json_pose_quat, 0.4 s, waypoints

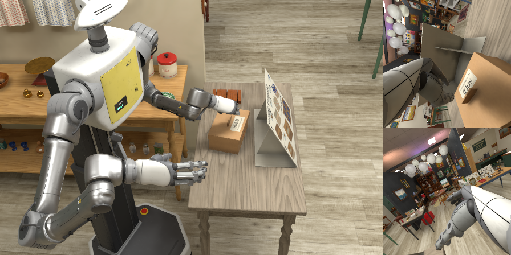R 529 -293 1411, 22 88 -43, 98 -17 14, 104, tips 9 -10 133, 25 112 135, 7 113 135, -11 113 131. L 372 429 978, 1 67 -74, -99 -8 -9, 12, tips 15 -31 134, 16 -69 135, 7 -48 73, -11 -45 64. Base. Camera 948 -976 2238, -37 65 -66, 89 45 -6
{"right": {"position": [0.529, -0.293, 1.411], "rotation": [0.298, -0.623, -0.569, -0.446], "gripper": 0.104, "thumb": [0.009, -0.010, 0.133], "index": [0.025, 0.112, 0.135], "middle": [0.007, 0.113, 0.135], "ring": [-0.011, 0.113, 0.131]}, "left": {"position": [0.372, 0.429, 0.978], "rotation": [0.272, -0.696, 0.622, 0.233], "gripper": 0.012, "thumb": [0.015, -0.031, 0.134], "index": [0.016, -0.069, 0.135], "middle": [0.007, -0.048, 0.073], "ring": [-0.011, -0.045, 0.064]}, "base": [0.000, 0.000, 0.000]}

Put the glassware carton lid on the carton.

{"right": {"position": [0.530, -0.292, 1.410], "rotation": [0.298, -0.623, -0.570, -0.445]}, "left": {"position": [0.455, 0.392, 1.025], "rotation": [0.270, -0.697, 0.622, 0.234], "gripper": 0.035, "thumb": [0.012, -0.014, 0.134], "index": [0.016, -0.087, 0.135], "middle": [0.007, -0.047, 0.080], "ring": [-0.011, -0.043, 0.071]}}
